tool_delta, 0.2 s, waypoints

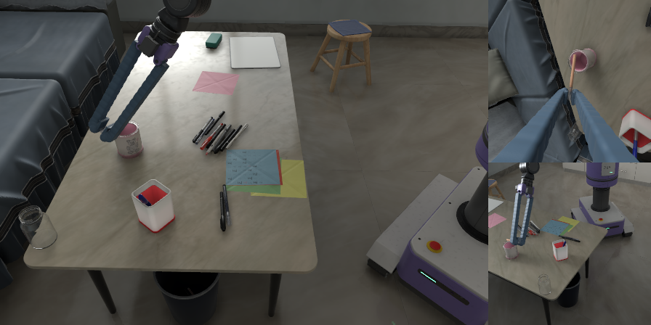R -366 625 812, -60 79 -11, 76 51 -40, 9. Camera 1264, 1 68 74, 100 -1 0

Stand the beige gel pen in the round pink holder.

R496494490499489507499
